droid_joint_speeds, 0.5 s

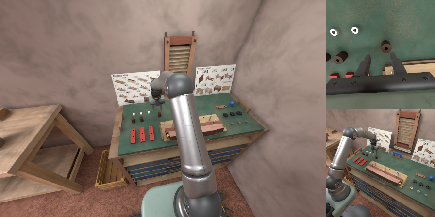R joints -4 42 3 83 -3 56 9, 637 63 115, 0 0 -100, -1 -100 0, 46. Torso joints 572. Base. Camera 14 134 718, 71 -14 -69, -19 -98 0

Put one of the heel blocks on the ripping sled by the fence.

[0.05, 0.02, 0.00, -0.03, 0.00, 0.01, -0.06, 0.58, 0.000, 0.000, 0.000, 0.000]
